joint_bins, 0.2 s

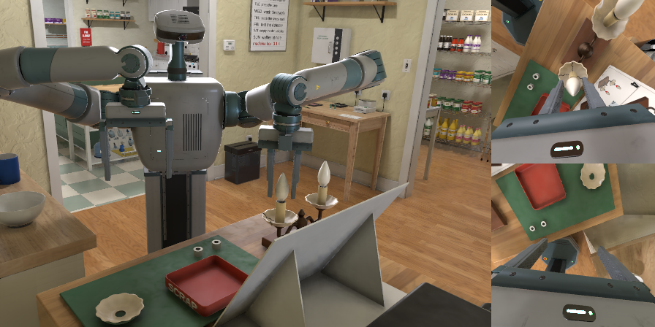R joints 114 34 -90 112 -67 94 -100, 507 -126 1131, 0 0 -100, 0 -100 0, 128. L joints -58 137 68 112 112 -83 -136, 542 222 1078, 0 0 -100, 33 94 0, 47. Torso joints 686. Base. Camera 1479 -106 1473, -92 23 -31, 23 97 4

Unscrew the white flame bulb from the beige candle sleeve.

128 128 128 128 128 128 128 255 128 128 128 128 128 128 129 63 128 128 128 128
